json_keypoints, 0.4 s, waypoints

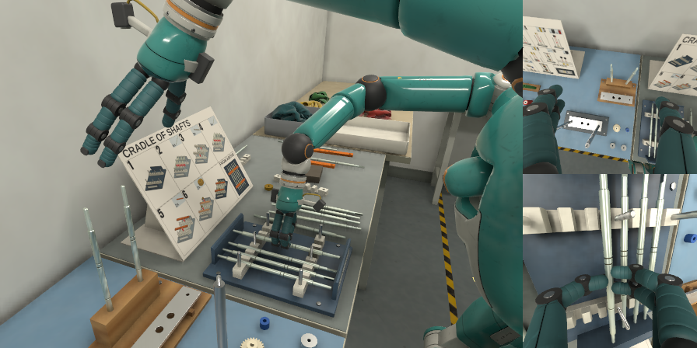R 508 98 41, 0 31 -95, 1 95 31, 2, tips 0 -11 129, 12 9 130, -12 9 130. L 614 406 410, 51 10 -86, 10 -99 -5, 126, tips 0 75 146, 12 -74 146, -12 -74 146. Base. Camera 314 739 554, 33 -84 -43, -93 -37 1
{"right": {"points": [507.9, 61.8, 155.6, 508.1, 87.7, 37.9, 508.3, 109.2, 44.8], "thumb": [0.0, -10.5, 128.6], "index": [11.5, 9.0, 130.2], "middle": [-11.5, 9.1, 130.0]}, "left": {"points": [552.8, 394.1, 512.6, 620.9, 333.0, 405.9, 606.2, 478.2, 413.5], "thumb": [0.0, 75.3, 145.5], "index": [11.5, -73.9, 146.2], "middle": [-11.5, -73.9, 146.4]}, "base": [0.0, 0.0, 0.000]}

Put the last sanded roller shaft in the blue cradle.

{"right": {"points": [506.8, 62.0, 138.3, 507.1, 89.2, 21.0, 507.3, 108.2, 27.1], "thumb": [0.0, 5.9, 116.9], "index": [11.5, -5.9, 121.2], "middle": [-11.5, -4.1, 121.4]}, "left": {"points": [552.7, 394.1, 512.6, 620.8, 333.0, 406.0, 606.1, 478.2, 413.6], "thumb": [0.0, 74.7, 145.5], "index": [11.5, -73.8, 146.3], "middle": [-11.5, -73.8, 146.5]}, "base": [0.0, -0.2, 0.000]}
